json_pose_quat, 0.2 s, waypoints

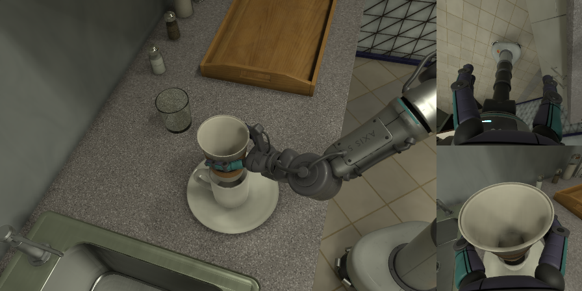R 451 -434 1106, 13 -94 -33, -99 -14 -1, 76, tips 0 -46 96, 8 42 97, -8 40 97. L 275 -22 1164, 0 0 -100, 0 -100 0, 83, tips 0 50 96, 8 -49 97, -8 -49 97. Camera 665 -167 1607, -33 -46 -82, -72 69 -9
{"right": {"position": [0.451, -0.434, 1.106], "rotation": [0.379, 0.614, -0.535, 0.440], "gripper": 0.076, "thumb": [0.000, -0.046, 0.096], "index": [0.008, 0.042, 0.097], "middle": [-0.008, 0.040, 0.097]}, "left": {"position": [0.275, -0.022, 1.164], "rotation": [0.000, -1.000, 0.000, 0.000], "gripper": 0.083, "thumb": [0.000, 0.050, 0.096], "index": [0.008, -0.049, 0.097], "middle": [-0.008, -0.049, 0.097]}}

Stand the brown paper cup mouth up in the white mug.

{"right": {"position": [0.450, -0.435, 1.087], "rotation": [0.383, 0.613, -0.537, 0.436], "gripper": 0.061, "thumb": [0.000, -0.043, 0.097], "index": [0.008, 0.040, 0.098], "middle": [-0.008, 0.039, 0.097]}}
